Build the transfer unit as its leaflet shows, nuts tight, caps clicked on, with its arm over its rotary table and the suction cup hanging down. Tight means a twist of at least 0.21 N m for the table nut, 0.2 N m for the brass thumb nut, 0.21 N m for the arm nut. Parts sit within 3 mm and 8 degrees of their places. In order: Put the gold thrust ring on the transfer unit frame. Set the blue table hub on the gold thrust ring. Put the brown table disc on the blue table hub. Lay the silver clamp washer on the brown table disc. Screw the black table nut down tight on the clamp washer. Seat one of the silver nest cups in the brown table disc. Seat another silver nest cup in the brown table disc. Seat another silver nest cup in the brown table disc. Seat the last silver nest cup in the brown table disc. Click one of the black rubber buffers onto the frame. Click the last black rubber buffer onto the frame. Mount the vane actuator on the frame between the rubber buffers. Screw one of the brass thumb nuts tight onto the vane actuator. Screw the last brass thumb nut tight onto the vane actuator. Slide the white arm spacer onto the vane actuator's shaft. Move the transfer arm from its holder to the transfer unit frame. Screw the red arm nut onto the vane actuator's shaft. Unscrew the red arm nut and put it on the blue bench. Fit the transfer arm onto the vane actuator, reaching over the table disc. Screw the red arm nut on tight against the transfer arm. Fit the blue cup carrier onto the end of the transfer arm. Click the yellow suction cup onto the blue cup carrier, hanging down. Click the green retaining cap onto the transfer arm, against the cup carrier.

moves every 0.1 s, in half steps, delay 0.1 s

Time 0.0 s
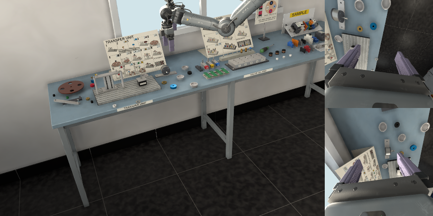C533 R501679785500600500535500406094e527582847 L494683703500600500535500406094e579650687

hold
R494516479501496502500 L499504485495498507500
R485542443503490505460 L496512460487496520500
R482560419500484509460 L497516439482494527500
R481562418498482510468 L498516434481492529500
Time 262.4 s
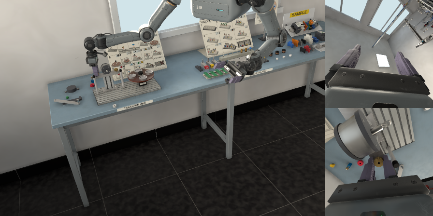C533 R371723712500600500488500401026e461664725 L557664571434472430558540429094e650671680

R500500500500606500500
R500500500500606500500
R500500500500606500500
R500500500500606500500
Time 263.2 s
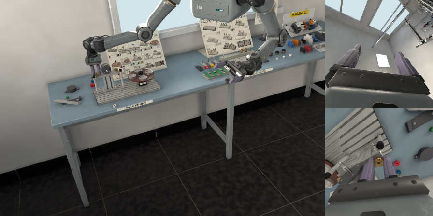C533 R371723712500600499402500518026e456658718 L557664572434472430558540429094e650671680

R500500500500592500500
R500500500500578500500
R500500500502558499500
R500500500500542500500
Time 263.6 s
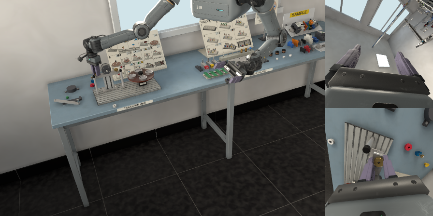C533 R371723712500600500433500574025e452653713 L557664572434472430558540429094e650671680

R500500500500522500500
R500500500500508500500
hold
hold
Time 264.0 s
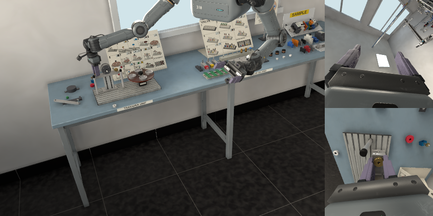C533 R371723712500600500444500583025e452652713 L557664572434472430558540429094e650671680

R498500501500526500500
R498500501500548500500
R500500500500536500500
R500500500500516500500
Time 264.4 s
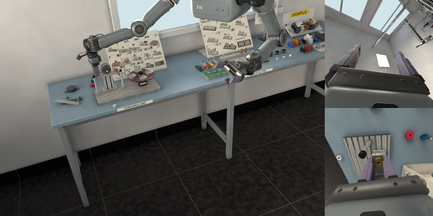C533 R371723712500600500461500592026e450649711 L557664572434472430558540429094e650671680

hold
hold
R500500500500526500500
R500500500500548500500
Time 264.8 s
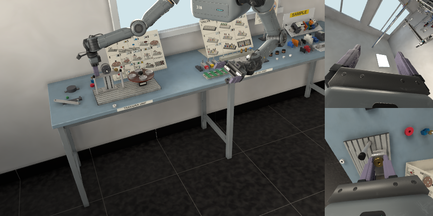C533 R371723712500600500466500594026e450648711 L557664572434472430558540429094e650671680

R500500500500536500500
hold
hold
R500500500500502500510
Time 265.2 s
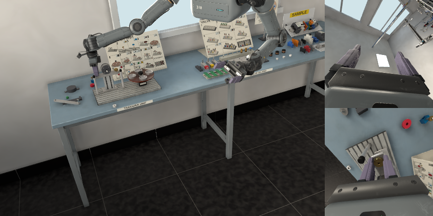C533 R371723712500600500486500599026e449647710 L557664572434472430558540429094e650671680

R500500500500502500507
hold
hold
hold
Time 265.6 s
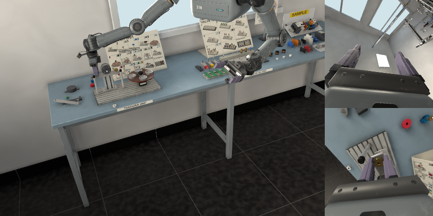C533 R371723712500600500487500599033e449647710 L557664572434472430558540429094e650671680

hold
R500500500500492500500
R500500500500454500500
R501500502500412500500e517530516
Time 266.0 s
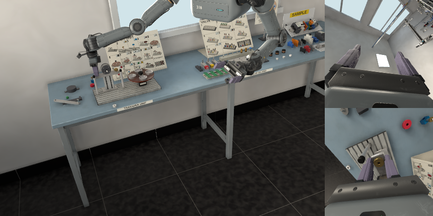C533 R371723712500600499472500596033e450648711 L557664572434472430558540429094e650671680

R501500502500394500500
R500500500500392500500
R499500498500392500500
R500502500500392500500e525536528
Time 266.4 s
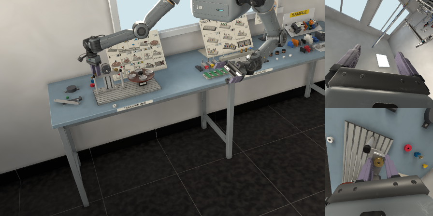C533 R371723712500600500411500546033e454655715 L557664572434472430558540429094e650671680

R501502502498392501500
R501500502498392501500
R499500498498392501500
R499500498500400500500
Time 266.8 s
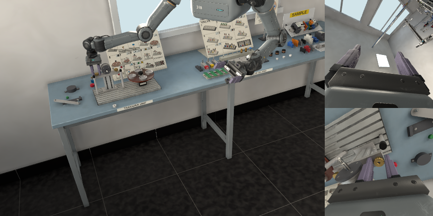C533 R371723712500600500406500465033e459661721 L557664572434472430558540429094e650671680

R500500500500438500500
hold
hold
hold
